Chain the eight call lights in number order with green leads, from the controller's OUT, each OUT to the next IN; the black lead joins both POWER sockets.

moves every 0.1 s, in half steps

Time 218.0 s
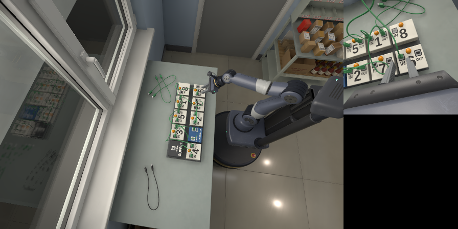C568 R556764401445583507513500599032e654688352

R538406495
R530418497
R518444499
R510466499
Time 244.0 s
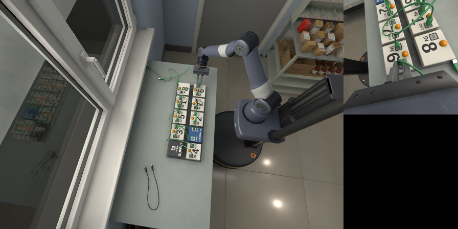C568 R551775417492578438401500513012e595668412

hold
R501506496
R498506494
hold
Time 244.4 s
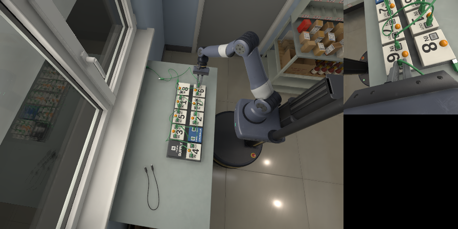C568 R551775417492578438401501513012e595668411

R496504495
R497504497
R495504497
R498506499
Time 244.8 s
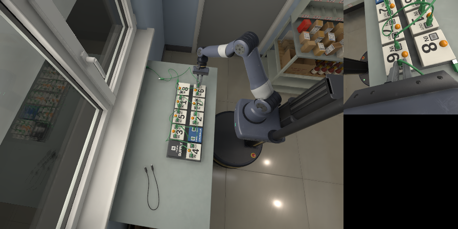C568 R550775417493578438401501513012e595668411

R498506501
R501506504
R501504504
R503504503
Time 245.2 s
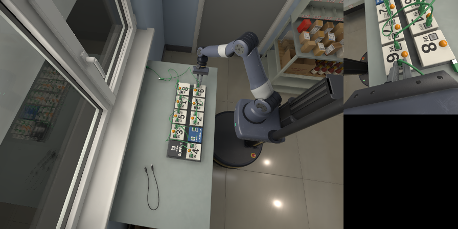C568 R550775417493578437401501513012e595669412

R504506505
R507506504
R507506504
R504502501
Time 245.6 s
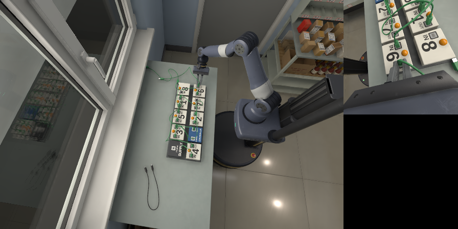C568 R551775418492578438401500513012e595669412

R502502499
hold
R502506499
hold
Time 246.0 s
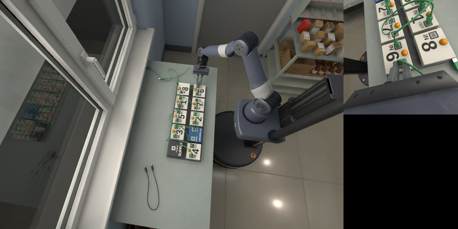C568 R551776418492578438401500513012e595669412

R502508499
hold
R502510499
R502512499
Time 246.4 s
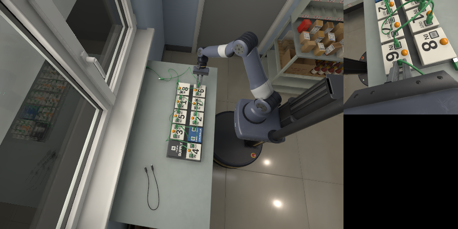C568 R551777418492578438401500513012e595669412

R502510499
R502512499
R502516499
R502516499
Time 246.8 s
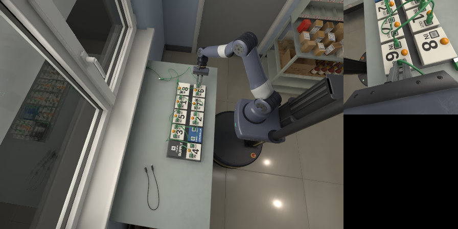C568 R551777418492577437401500513012e594670413

R501518498504500499500
R501520498
hold
R501516498
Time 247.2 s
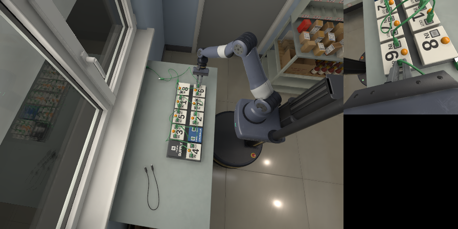C568 R551778418492578438401500513012e594670413

R502516499
R502518499
R502520499
R500500500500500500500
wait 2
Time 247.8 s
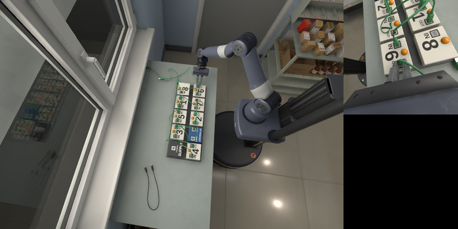C568 R551778418492578438401500513012e594670413

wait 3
R500498500
R500496500
R500492500
R500490500
R500488500
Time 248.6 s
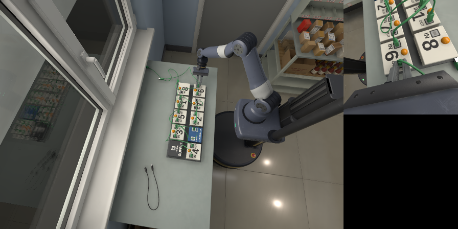C568 R551778418493578438401501513012e594670413

hold
hold
hold
hold
R501502502
